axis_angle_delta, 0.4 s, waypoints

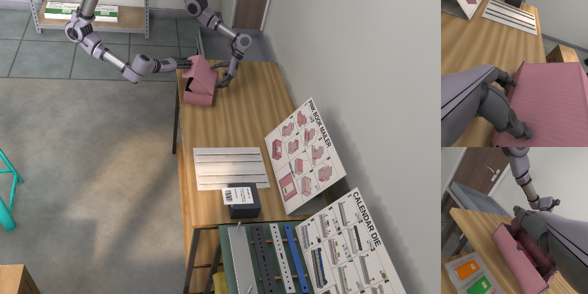R 278 -80 890, 23 38 -89, 45 77 45, 29, tips 56 104 74, 30 143 97, 5 151 105, -20 144 99, -44 122 85. L 462 19 893, -72 -30 -62, -64 64 44, 86, tips 15 3 125, 25 -98 126, 5 -97 125, -11 -39 66, -27 -37 60. Base. Camera 940 -1434 2039, -17 66 -73, 91 39 14

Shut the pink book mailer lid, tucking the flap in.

right position: 0.3 0.1 -1.6; rotation: -0.49 0.74 0.46 0.7; gripper: 2.9; thumb: 0.0 0.0 0.0; index: 0.0 -0.1 0.0; middle: 0.0 0.2 -0.2; ring: 0.0 -0.2 0.2; little: 0.0 0.0 0.0
left position: -0.2 0.1 -0.2; rotation: 0.08 0.19 0.98 2.0; gripper: 8.7; thumb: 0.0 0.1 0.0; index: 0.0 0.1 -0.1; middle: 0.0 0.0 0.1; ring: 0.0 0.0 0.0; little: 0.0 -0.1 0.0
base: 0.0 0.0 0.0
